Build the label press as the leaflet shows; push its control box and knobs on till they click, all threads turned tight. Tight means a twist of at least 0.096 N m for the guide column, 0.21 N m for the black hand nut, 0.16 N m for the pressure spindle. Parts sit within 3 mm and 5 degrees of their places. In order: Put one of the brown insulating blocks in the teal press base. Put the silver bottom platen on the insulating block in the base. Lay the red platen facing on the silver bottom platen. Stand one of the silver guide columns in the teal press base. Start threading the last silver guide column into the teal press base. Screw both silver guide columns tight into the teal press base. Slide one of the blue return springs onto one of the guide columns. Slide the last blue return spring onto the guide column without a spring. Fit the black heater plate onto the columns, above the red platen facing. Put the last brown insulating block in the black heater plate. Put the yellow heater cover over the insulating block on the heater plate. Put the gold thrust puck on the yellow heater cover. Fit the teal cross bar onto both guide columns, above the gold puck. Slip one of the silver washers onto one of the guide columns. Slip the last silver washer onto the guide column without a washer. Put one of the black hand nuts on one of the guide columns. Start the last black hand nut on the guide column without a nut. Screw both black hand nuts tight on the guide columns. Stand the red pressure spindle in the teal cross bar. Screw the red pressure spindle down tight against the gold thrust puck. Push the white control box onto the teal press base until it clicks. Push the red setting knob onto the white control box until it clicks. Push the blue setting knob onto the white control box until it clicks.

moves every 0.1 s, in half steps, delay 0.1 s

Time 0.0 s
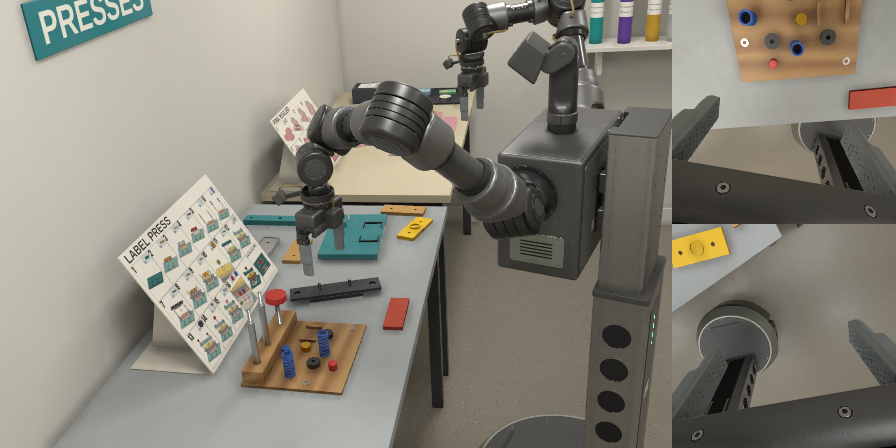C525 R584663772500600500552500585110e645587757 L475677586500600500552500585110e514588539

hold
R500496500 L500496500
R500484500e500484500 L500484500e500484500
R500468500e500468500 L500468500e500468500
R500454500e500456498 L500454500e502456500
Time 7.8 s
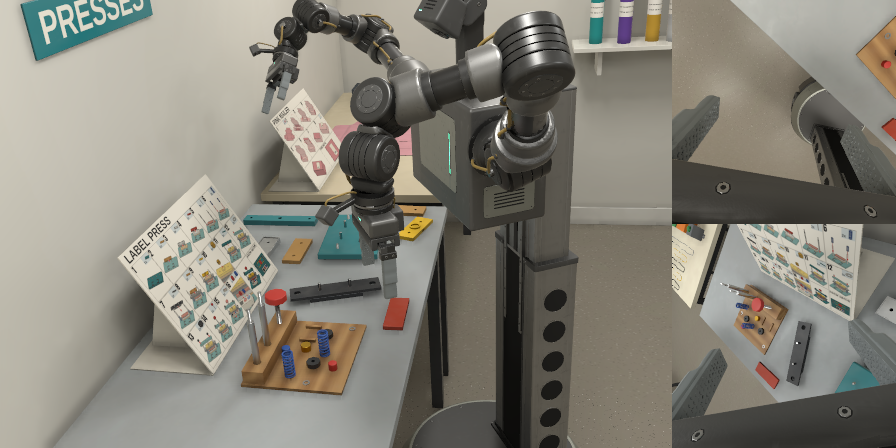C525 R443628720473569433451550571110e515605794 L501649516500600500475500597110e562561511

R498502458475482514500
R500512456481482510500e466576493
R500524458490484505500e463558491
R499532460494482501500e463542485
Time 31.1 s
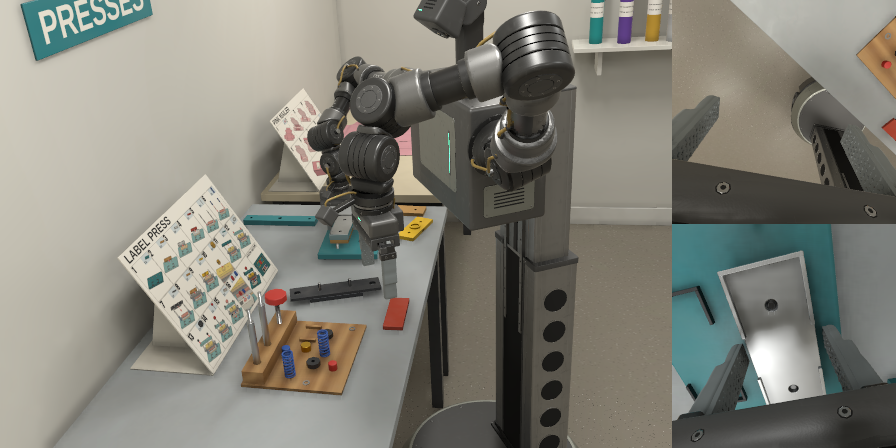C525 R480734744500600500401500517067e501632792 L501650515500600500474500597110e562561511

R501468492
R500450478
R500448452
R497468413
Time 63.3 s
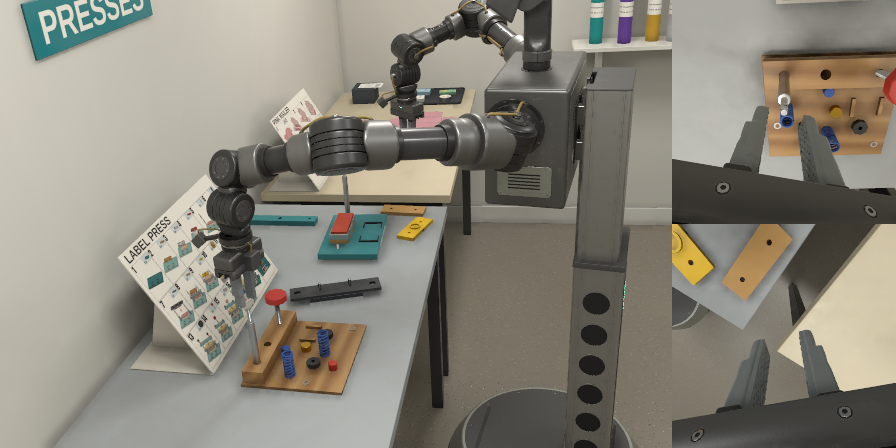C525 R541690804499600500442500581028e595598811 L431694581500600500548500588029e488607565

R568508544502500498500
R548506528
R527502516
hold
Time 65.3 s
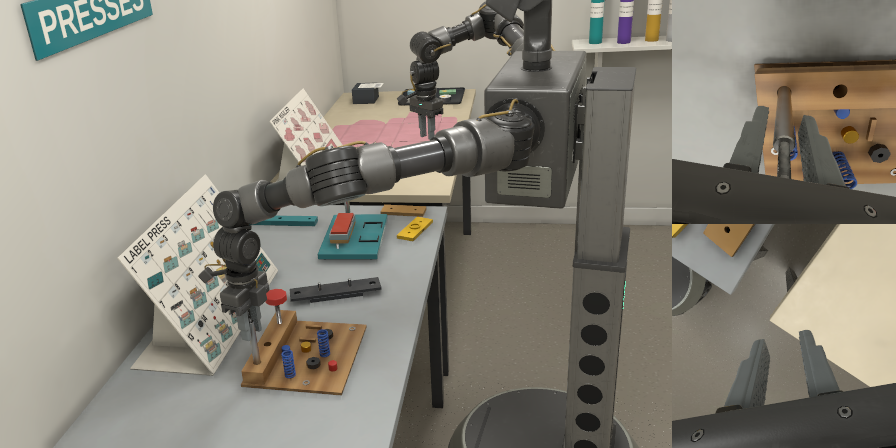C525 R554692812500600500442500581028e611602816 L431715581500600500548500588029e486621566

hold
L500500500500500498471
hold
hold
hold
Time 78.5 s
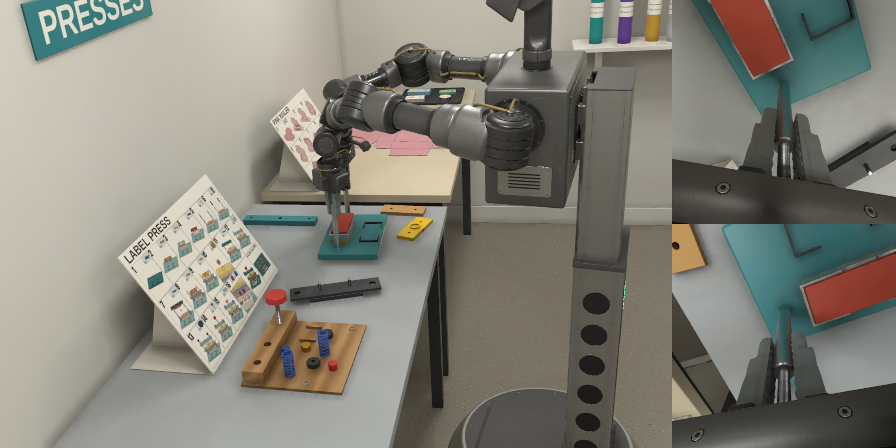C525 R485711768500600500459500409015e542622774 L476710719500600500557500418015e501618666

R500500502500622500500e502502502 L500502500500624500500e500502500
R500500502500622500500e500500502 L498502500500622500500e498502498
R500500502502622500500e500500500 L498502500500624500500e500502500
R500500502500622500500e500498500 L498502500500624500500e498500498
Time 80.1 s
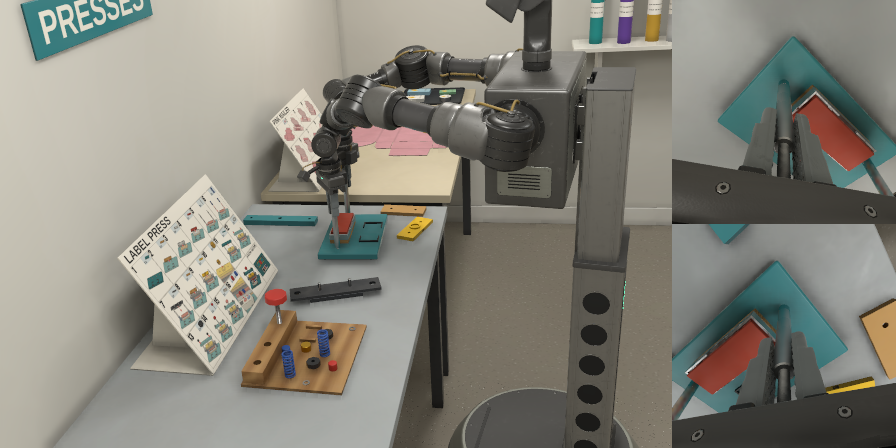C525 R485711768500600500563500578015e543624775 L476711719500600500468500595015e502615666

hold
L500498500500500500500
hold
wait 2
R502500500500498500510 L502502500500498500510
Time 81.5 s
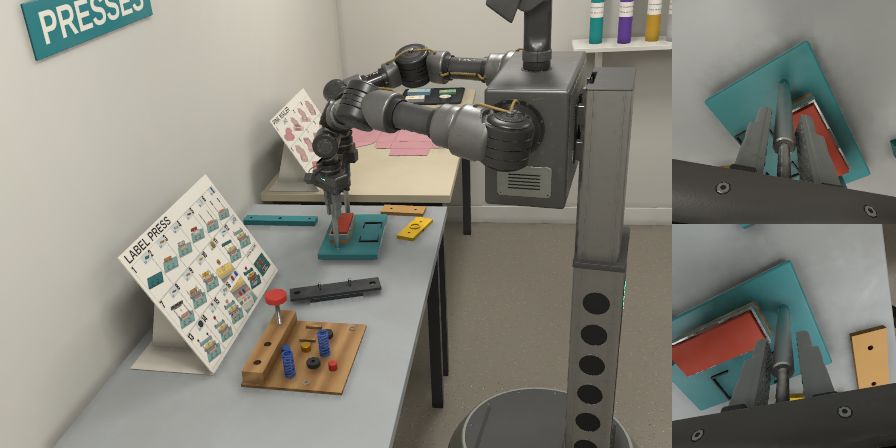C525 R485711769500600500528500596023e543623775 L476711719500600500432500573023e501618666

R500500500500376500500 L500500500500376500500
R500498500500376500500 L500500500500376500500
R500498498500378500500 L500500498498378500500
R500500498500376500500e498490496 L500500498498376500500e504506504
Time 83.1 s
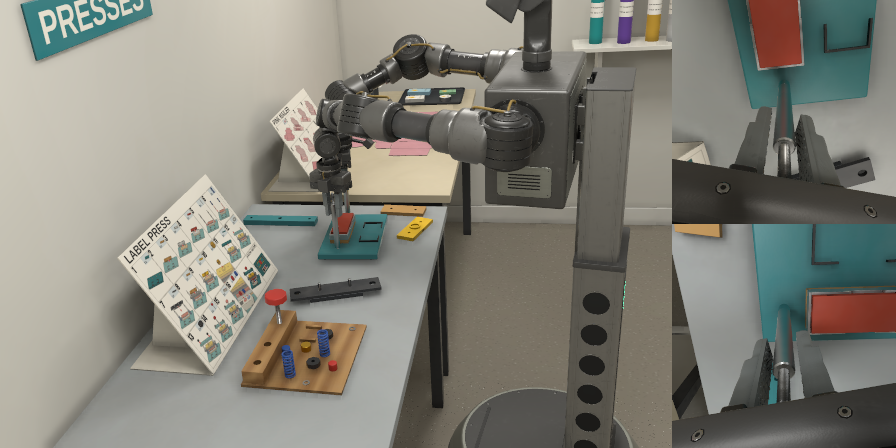C525 R485711768500600500514500401023e542616773 L476711719500600500592500460023e500624666

R500500502500376500500 L502500500500376500500e500500500
R500500500500378500500e500496498 L500498500500378500500e502498502
R500498498500378500500e500500502 L500498500500378500500e502498500
R502500500500378500500 L500500500500378500500
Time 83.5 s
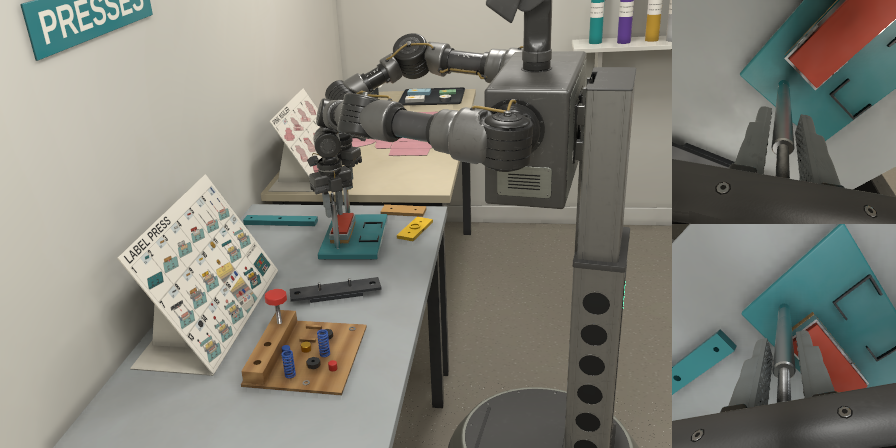C525 R485711768500600500585500448023e542615772 L476711719500600500589500546023e501624666

R500500502500384500500 L500500500500384500500
R500500500500426500500 L500500500500426500500e500508500
R500498498500472500500 L500500498
L500498498500496500500
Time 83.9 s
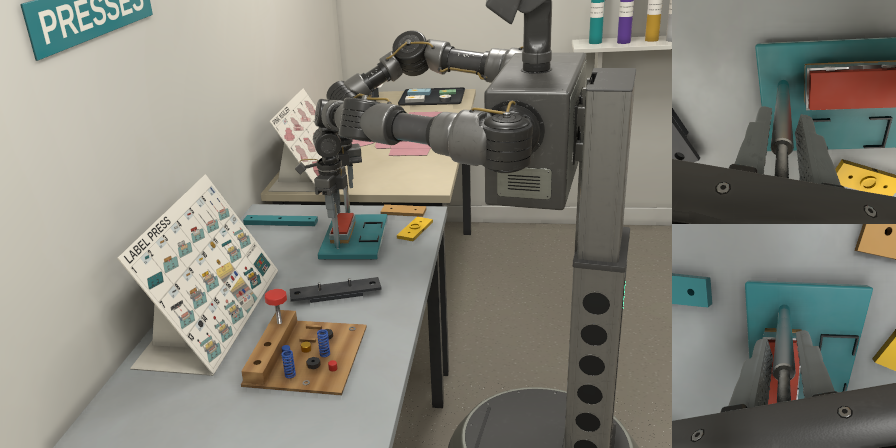C525 R485712768500600500599500511023e542613772 L476711719500600500541500591023e501626666

hold
hold
R500500500500502500487 L500502500500502500487
hold
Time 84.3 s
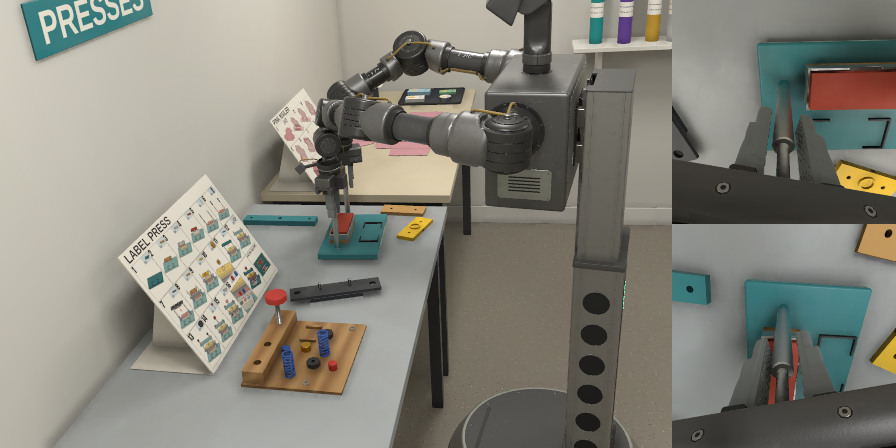C525 R485711768500600500599500512023e542613772 L476711719500600500541500591023e501626666

R500500500500502500500
R500500500500506500500 L502500500500506500500
R502500500500522500500 L502500500500520500500
R502500500500544500500 L502500500500540500494
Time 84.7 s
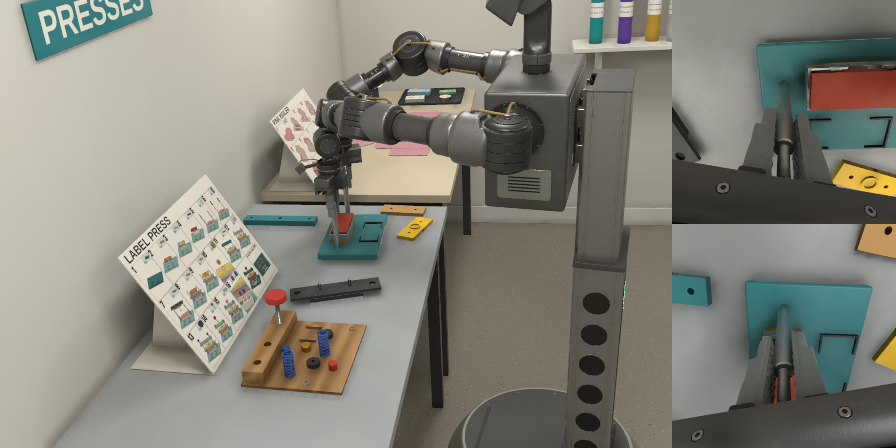C525 R485711768500600500600500508015e542613772 L476711719500600500544500590016e501626666

R500500500500578500494 L502500500500574500500
R500500500500606500500 L502500500500604500500
R500500500500620500500 L502500500500618500500
R500500500500622500500 L500500500500622500500e502468500
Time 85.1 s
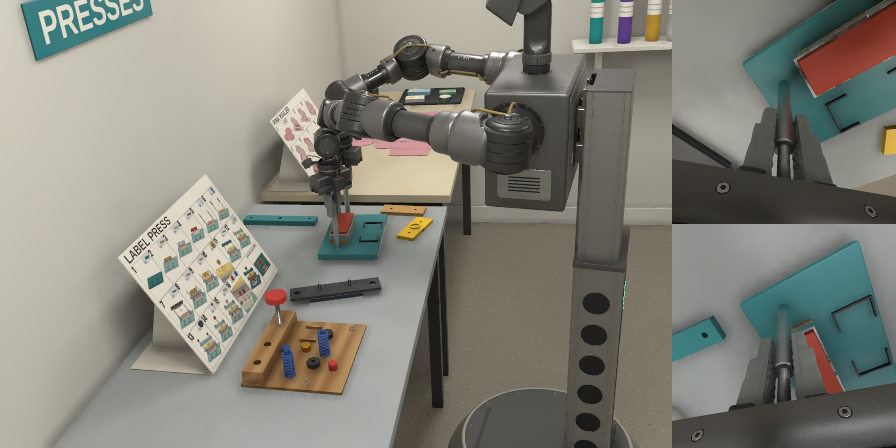C525 R485711768500600500586500449015e542617773 L476711719500600500587500550015e500623666

R500500498500622500500 L500500500500622500500
R500500500500622500500 L500500498500622500500e502486500
R500500500500622500500e502512504 L500500500500620500500e498500500
R500500500500624500500e502500502 L500500500500624500500e500506502
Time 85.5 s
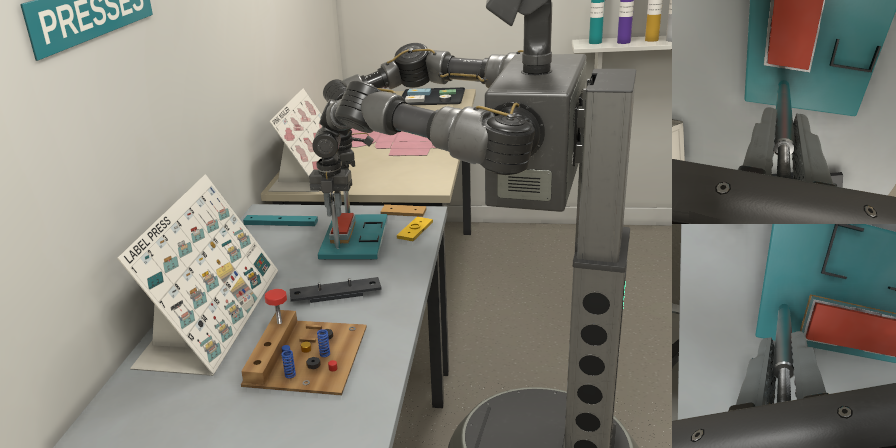C525 R485711768500600500515500401015e542622774 L476711719500600500593500464015e501618666

R500500500500622500500e502498502 L500500500500622500500e502504504
R500500500500622500500e500500502 L500500500500622500500e500502500
R500500500500624500500e500500502 L500500500500624500500e500500500
R500500500500624500500e500498502 L500500500500622500500e500500500
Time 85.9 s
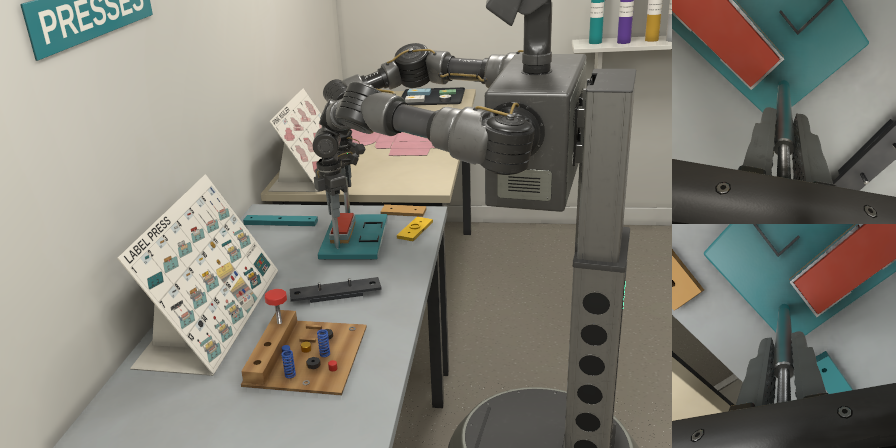C525 R485711768500600500433500426015e543623774 L476711719500600500532500405015e501619666

R500500500500624500500e500500502 L500500500500624500500e500500500
R500500502500622500500e500500500 L500500500500622500500e500500500
R500500502500624500500e500502502 L500500500500622500500e500500500
R500500502500622500500e500500500 L500500500500622500500e500498500
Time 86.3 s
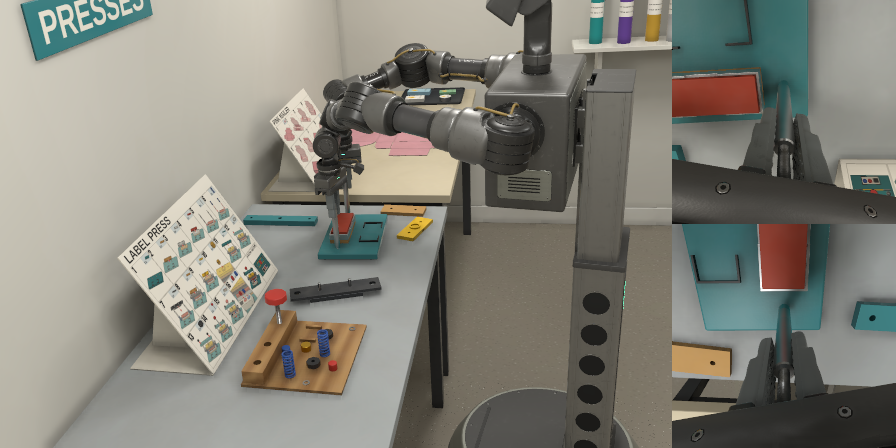C525 R485711768500600500400500506015e543623774 L476711719500600500446500416015e501619666

R500500502500624500500e500500500 L500500502500624500500e498500500
R500500502500624500500e500502502 L500500502500624500500e496500498
R500500502500622500500e500502502 L500500502500622500500e496502498
R502500502500624500500e500498500 L500500502500622500500e498498498
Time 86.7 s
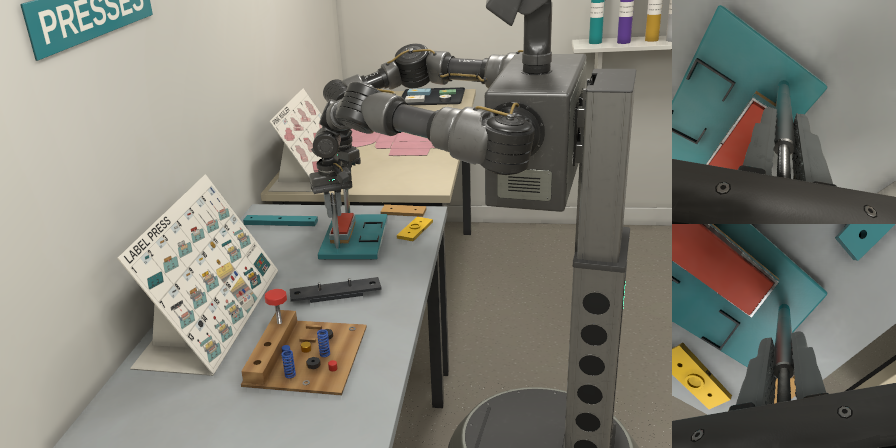C525 R485712768500600500442500581015e543623775 L476711719500600500401500488015e501619666

R502500502500624500500e500498500 L500500502500624500500e498498498
R502500500500624500500e500502500 L500500502500624500500e498498498
R502500500500622500500e502502502 L500500502500622500500
R502500500500614500500 L502500502500614500500
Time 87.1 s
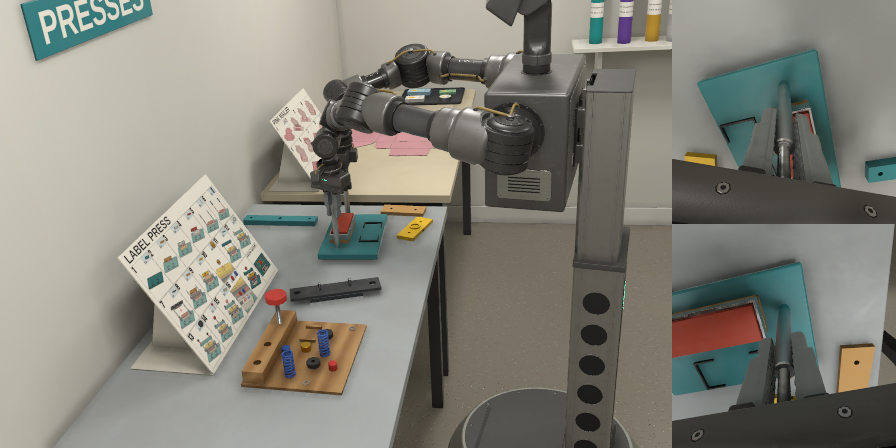C525 R485712768500600500527500596015e543623775 L476711719500600500428500570015e501619666

R502500500500574500500 L502500500500574500500
R502500500500530500500
L502500500500504500500
hold
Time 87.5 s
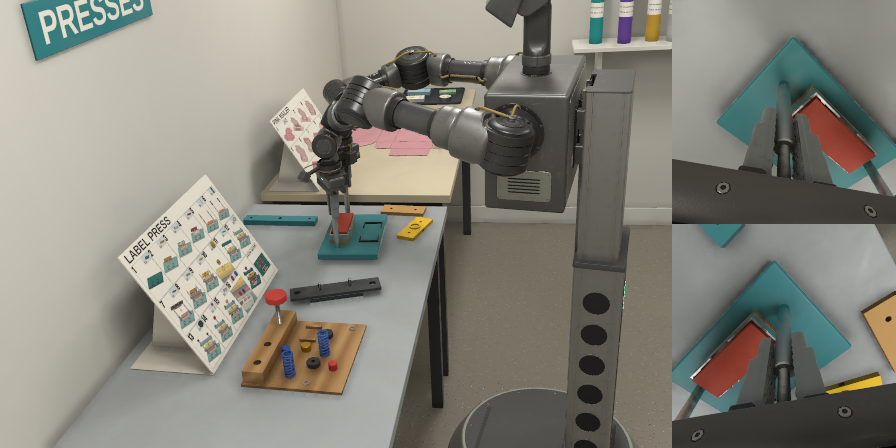C525 R485712768500600500565500576015e543625775 L476711719500600500465500594015e502616666

R502500500500500500510 L502500500500500500510
R502500500500498500508 L502500500500498500508
hold
hold
R498500500500494500500 L498498500500496500500
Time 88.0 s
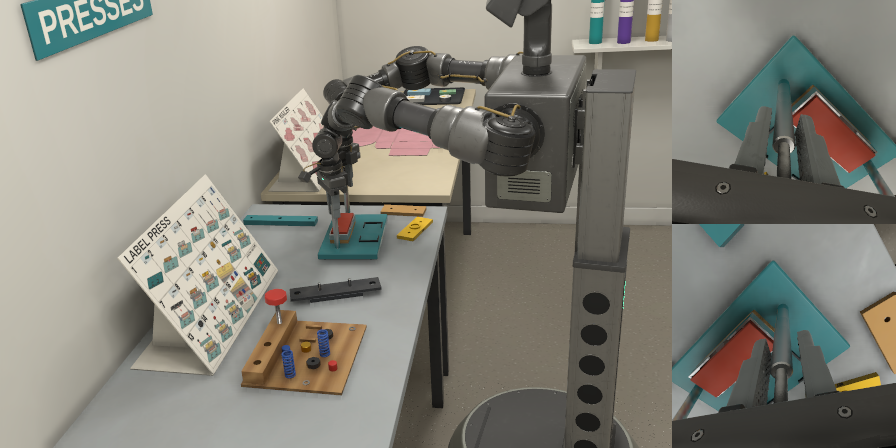C525 R485712769500600500565500576023e543625775 L476711719500600500464500593023e502616666

R498500500500476500500 L498498500500480500500
R500500500500454500500e498484496 L500500500500460500500
R500498500500422500500 L500500500500426500500e492526497
R500498500500394500500 L500500498500396500500
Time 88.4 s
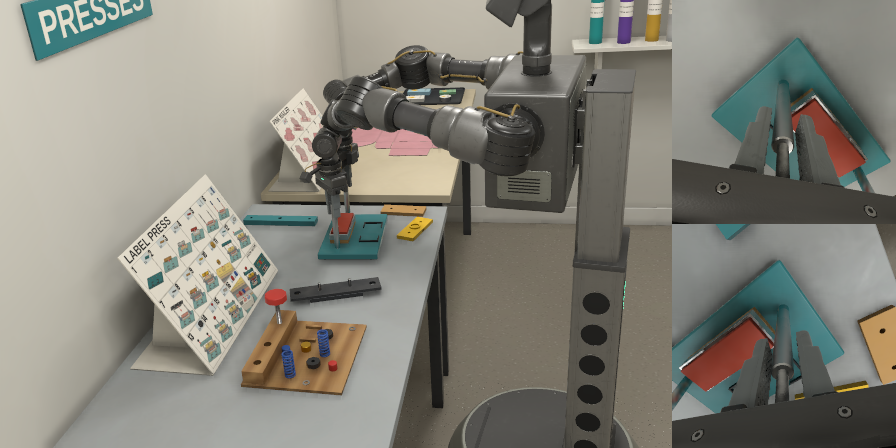C525 R485712769500600500551500586023e543623775 L476711719500600500451500587023e502617666

R500500498500380500500 L500502498500380500500
R500500498500378500500 L500500500500380500500
R500498500500378500500 L502500500500380500500
R500500500500378500500e498488496 L502500498500380500500e496510498
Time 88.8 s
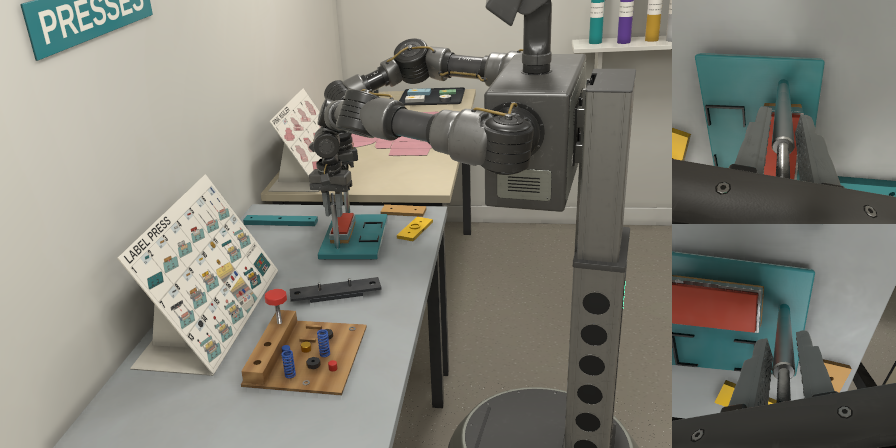C525 R485712768500600500472500596023e542619774 L476711719500600500403500525023e501623666

R500498500500378500500e500496498 L500500498500378500500e500500500
R500500500500376500500 L500498500500378500500e502498500
R500500500500376500500e500498500 L500500500500378500500e498502500
R500500500500378502500e502504502 L500500500500378500500e502500500
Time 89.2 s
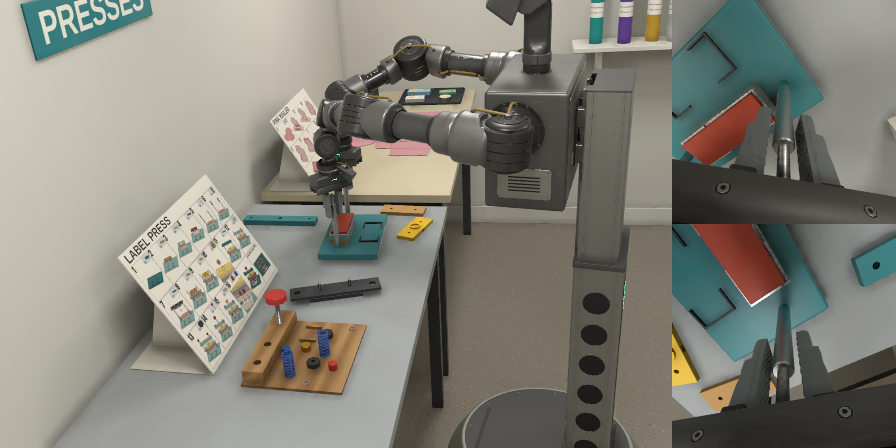C525 R485712769500600500408501538023e542616772 L476711719500600500419500441023e500625666

R500500500500380502500e502504504 L500500500500378500500e500500500
R500500500502376500500e502502502 L500498500500378500500e500498500
R502498498502376500500e500502500 L500500498500378500500e498498498
R502500498500376500500 L500500498500378500500e500498500
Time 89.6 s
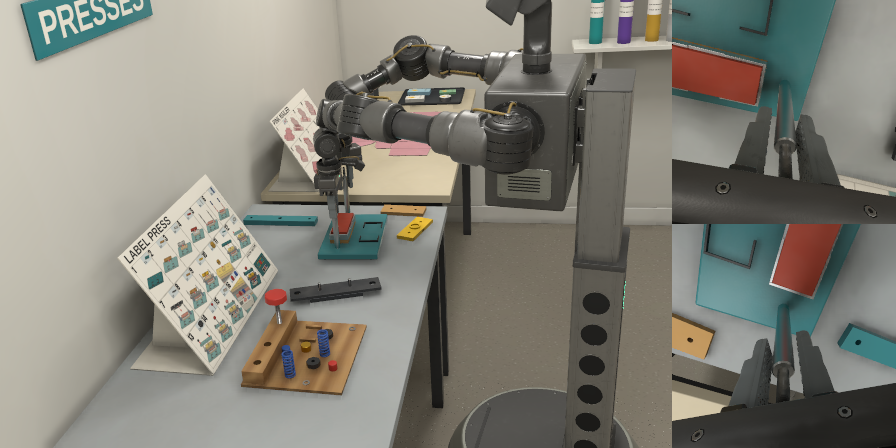C525 R485712768500600499407500463023e542617773 L476711719500600500483500401023e500625665

R500500500500378500500e500496498 L500500500500378500500e500500502
R500500500500376500500e500504498 L502500500500378500500e500502500
R502502500500378500500e504512504 L502500500500378500500e500504500
R498496500500378500500e502500502 L498496502500378500500e504498502
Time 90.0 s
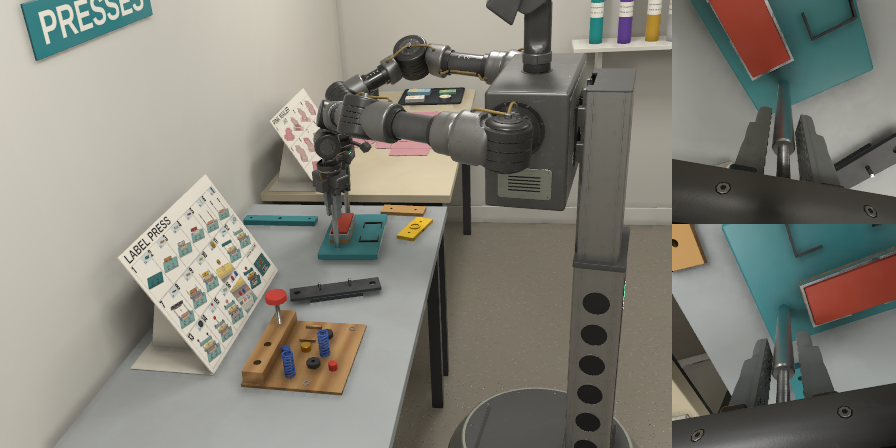C525 R485712768500600500482500402023e542617772 L476712719500600500573500432023e500625665

R502500500500376500500e500498500 L500500500500376500500e502502502
R502500500500378500500e500496498 L502500498500378500500e500500500
R500498500500378500500e500498500 L500500498500378498500e500498500
R500500498500376500500e500502500 L500500500500378498500e502498502
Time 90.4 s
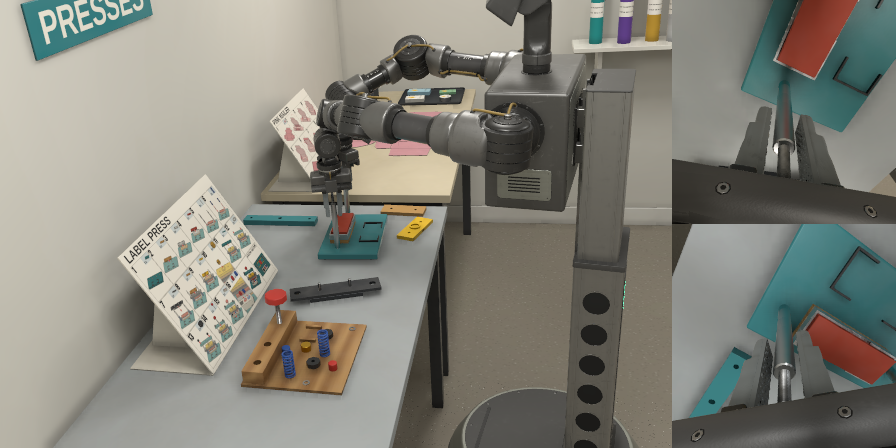C525 R485712769500600500556500417023e542616773 L476711719500600500600500503023e500625666

R500500500500374500500 L500500500500376500500e498500500
R500500500500386500500 L502500500500386500500
R500498500500426500500 L500498500500426500500
R500498500500472500500 L500500498500472500500
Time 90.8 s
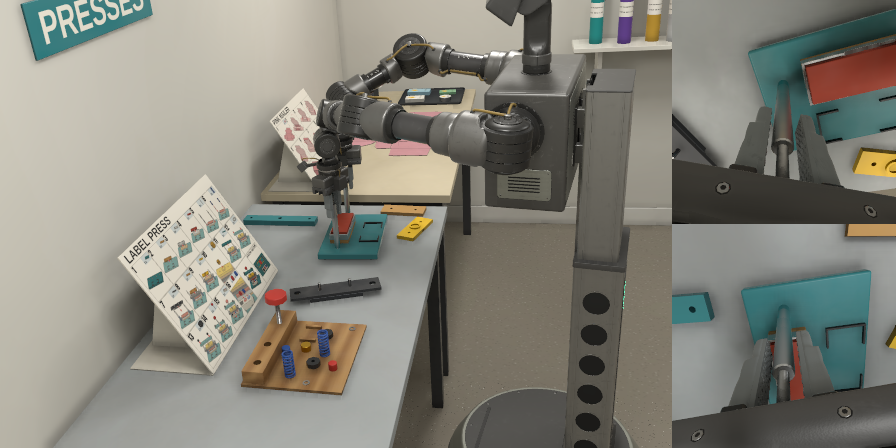C525 R485712769500600500600500501023e542615772 L476711719500600500553500585023e500625666

hold
R500500500
R502500500500500500487 L500500500500502500487
R500500498500502500500
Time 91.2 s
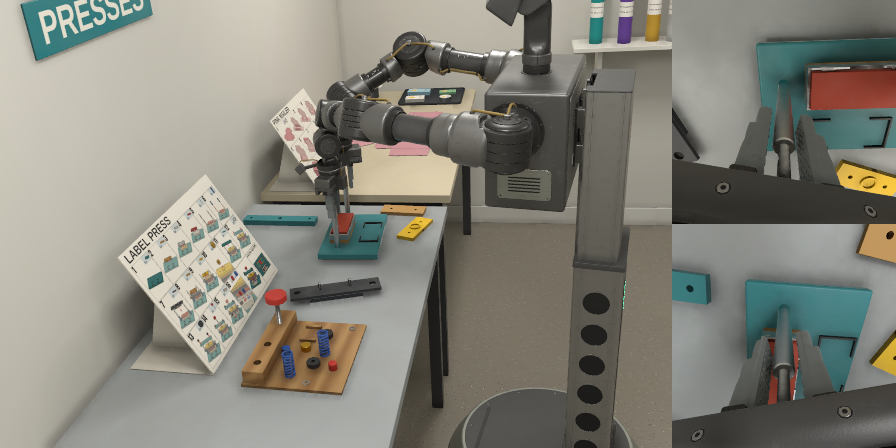C525 R485712769500600500599500513023e542614771 L476711719500600500542500591023e500626666

L500498500500502500500
R500500498500502500500
R502500500500506500500 L500500500500504500500
R502500500500524500500 L500500500500520500500
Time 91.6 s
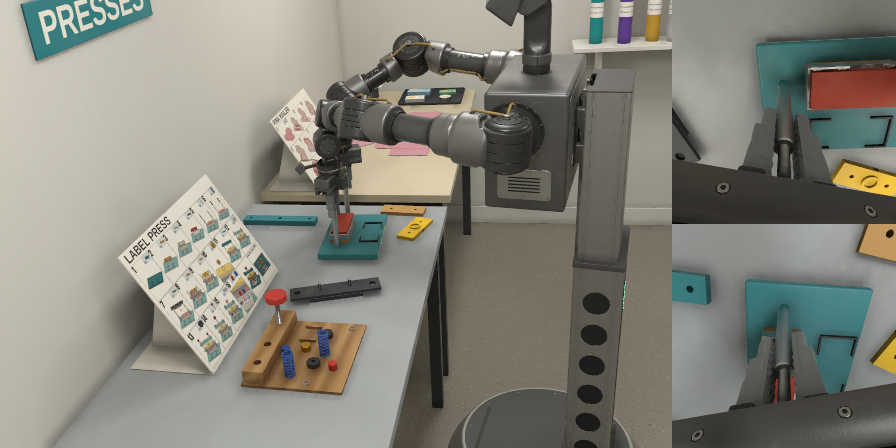C525 R485712768500600500599500512015e542614771 L476711719500600500543500590016e500626666

R502500500500548500494 L500500500500540500494e502484500
R500500500500580500500 L500500500500574500500
R500500500500608500500 L500500500500604500500
R500500500500622500500 L500500500500620500500
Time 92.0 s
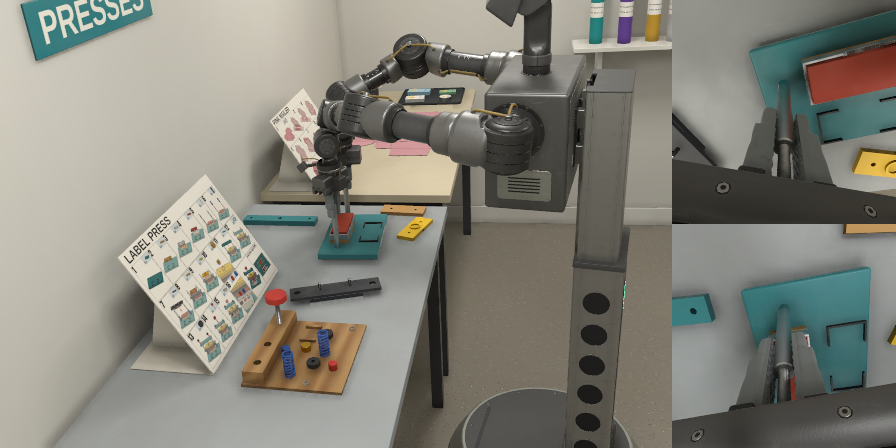C525 R485712768500600500598500479015e542616772 L476711719500600500568500574015e500624666

R500500500500622500500 L500500500500622500500
R500500500500624500500 L500500500500622500500e500482500
R500500500500622500500e501518506 L500500500500620500500e498494500
R500500500500622500500e502508502 L500500500500622500500e500500502
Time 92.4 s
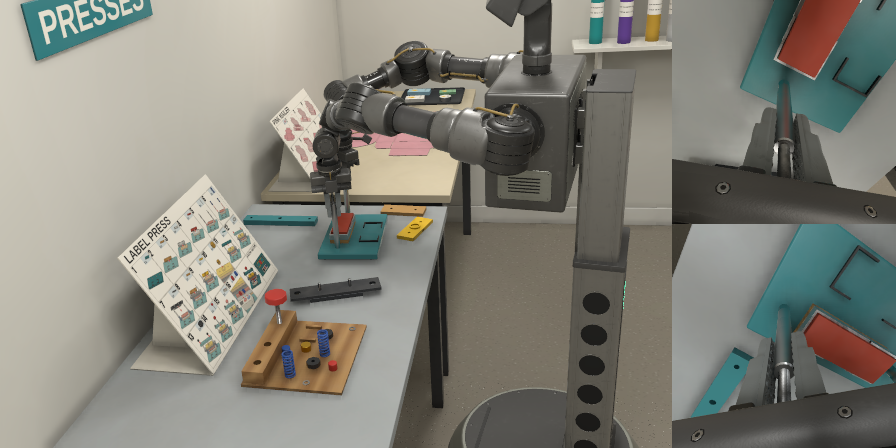C525 R485712768500600500545500411015e542622774 L476711719500600500600500495015e501619666

R500500500500624500500e500504502 L500500500500624500500e498506500
R500500500500624500500e500502500 L500500500500622500500
R500500500500622500500e500498500 L500500500500622500500e500500500
R500500500500624500500e500498500 L500500500500624500500e496502498
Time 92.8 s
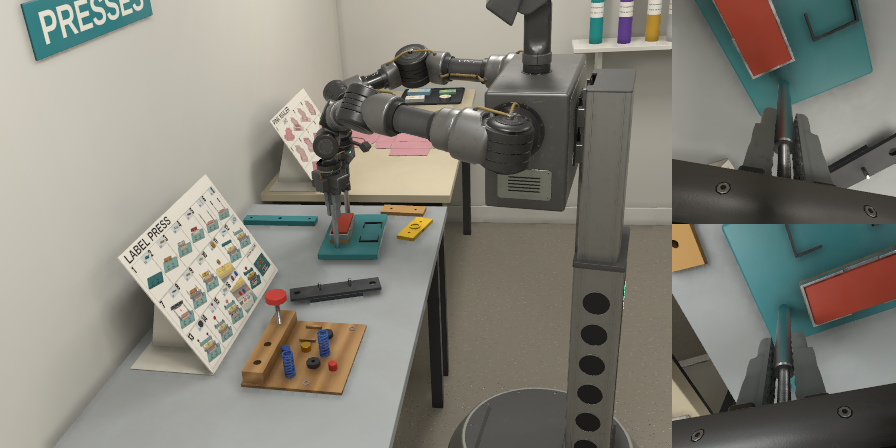C525 R485712768500600500460500408015e543623774 L476711719500600500560500420015e501619666

R500500500500624500500e500502500 L500500500500622500500e502502500
R500500500500624500500e500502502 L500500500500624500500e498498498
R500500502500622500500e500498500 L500500500500622500500e500500500
R500500502500624500500e500498500 L500500500500622500500e500502500
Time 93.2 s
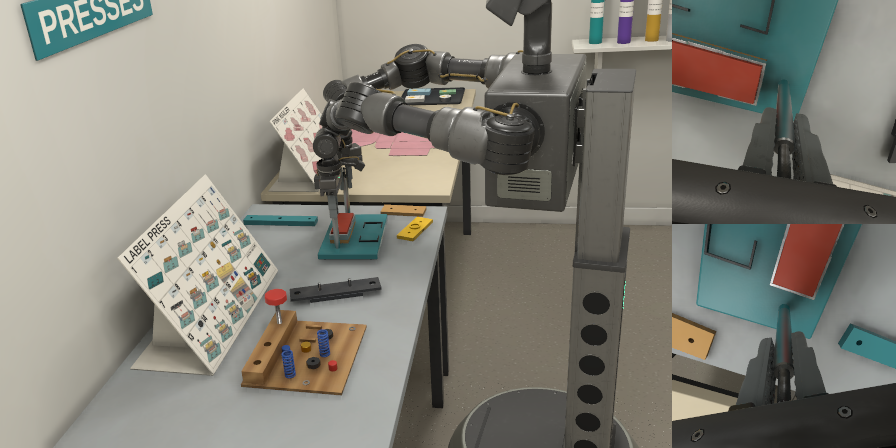C525 R485712768500600500404500474015e543623774 L476712719500600500476500403015e501619666

R500500502500624500500e500502502 L500500500500624500500e498500498
R500500502500622500500e500502500 L500500500500622500500e498500498
R500500502500624500500e500496498 L500500500500622500500e500498500
R500500502500624500500e500498500 L500500500500622500500e500500500
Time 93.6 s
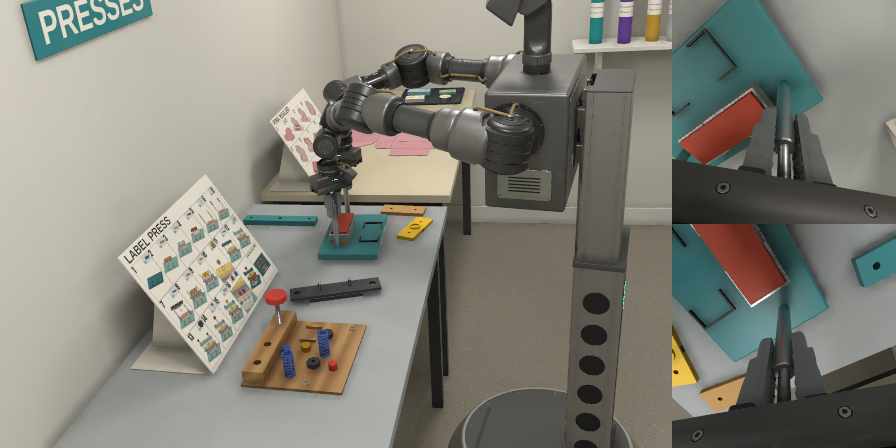C525 R485712768500600500419500558015e543623774 L476712719500600500410500457015e501619666

R500500502500622500500e502502502 L500500500500622500500e498502500
R502500502500624500500e502502504 L500500500500622500500e498498498
R502500502500624500500e502498502 L500500500500622500500e500496500
R502500500500624500500 L500500500500624500500e500496500
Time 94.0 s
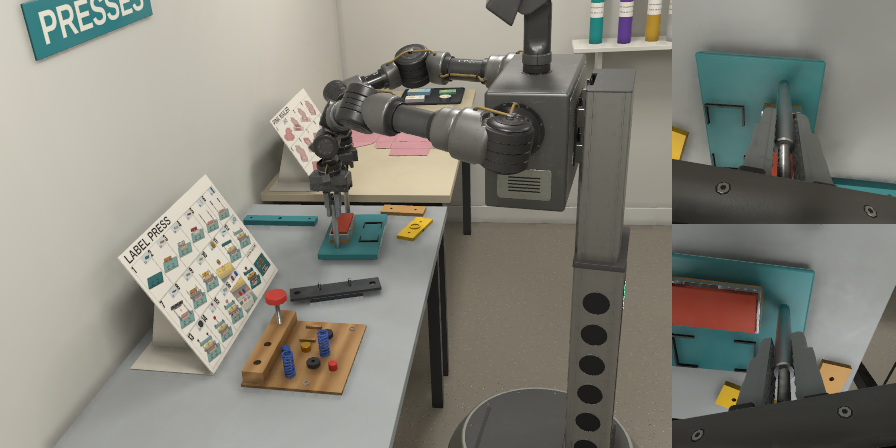C525 R485712768500600500494500600015e543623775 L476712719500600500409500542015e501619666

R502500500500614500500 L500500500500614500500
R502500500500574500500 L500500500500574500500
R502500500500530500500 L500500500500530500500
hold
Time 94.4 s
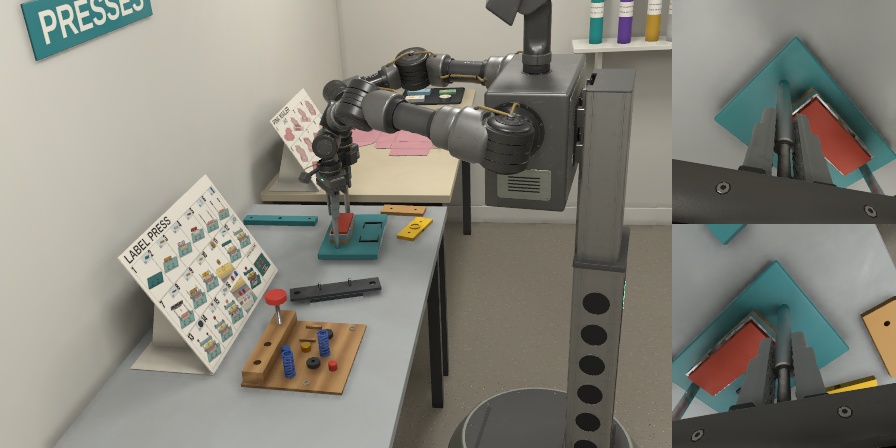C525 R485712768500600500564500577015e543626775 L476712719500600500463500593015e501617666

hold
R502500500500498500510 L500500500500498500510
R502500500500496500508 L500500500500498500508
L500500500500498500500
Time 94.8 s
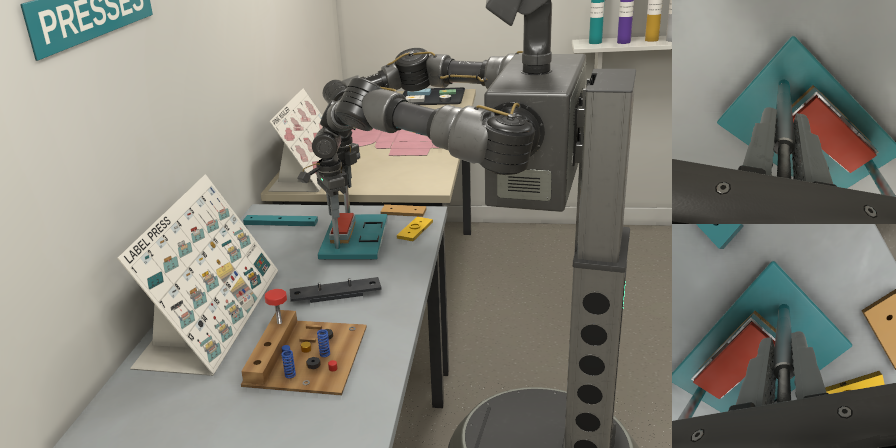C525 R485712768500600500566500575015e543626775 L476712719500600500465500594020e502617666

R500498500500494500500 L502498500500494500500
R500498500500476500500 L502498500500480500500
R498500498500452500500e498482500 L500500500500460500500
R498500498500420500500 L500500500500426500500
